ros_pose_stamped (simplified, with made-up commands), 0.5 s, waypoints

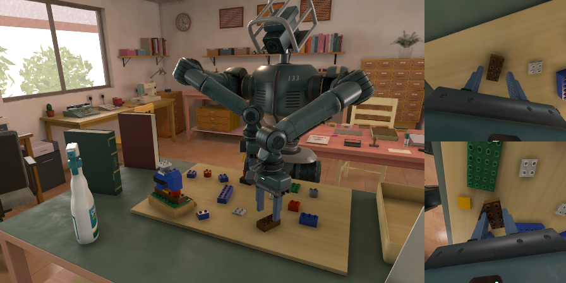R 354 -22 73, 1 -1 -100, 91 41 1, 30. L 572 102 61, 0 0 -100, -48 -88 0, 50. Base. Camera 1236 281 474, -85 -44 -29, -46 89 -3
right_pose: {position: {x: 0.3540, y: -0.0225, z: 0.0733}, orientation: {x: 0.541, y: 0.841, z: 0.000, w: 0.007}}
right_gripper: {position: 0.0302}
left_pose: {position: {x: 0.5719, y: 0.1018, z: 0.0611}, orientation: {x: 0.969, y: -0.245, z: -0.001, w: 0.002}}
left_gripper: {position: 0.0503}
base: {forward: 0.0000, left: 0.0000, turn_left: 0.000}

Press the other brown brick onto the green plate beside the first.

right_pose: {position: {x: 0.3217, y: 0.0344, z: 0.0657}, orientation: {x: 0.673, y: 0.740, z: 0.000, w: 0.006}}
right_gripper: {position: 0.0000}
left_pose: {position: {x: 0.5719, y: 0.1021, z: 0.0613}, orientation: {x: 0.969, y: -0.245, z: -0.001, w: 0.002}}
base: {forward: -0.0004, left: 0.0000, turn_left: 0.000}
